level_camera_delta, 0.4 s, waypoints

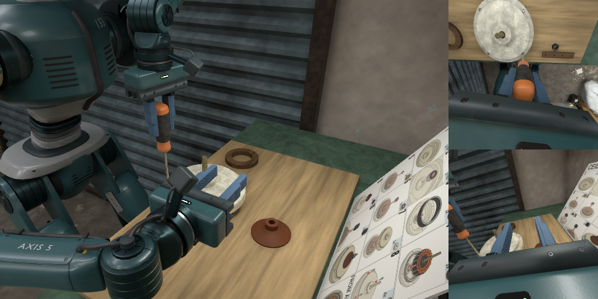R 3 296 432, 50 0 86, 86 0 -50, 44. L -124 279 587, 0 100 -1, -66 0 -75, 29. Base. Camera 1318, 0 49 87, 100 0 0

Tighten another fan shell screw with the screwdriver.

R500500500 L498500499500393500471 B500500500
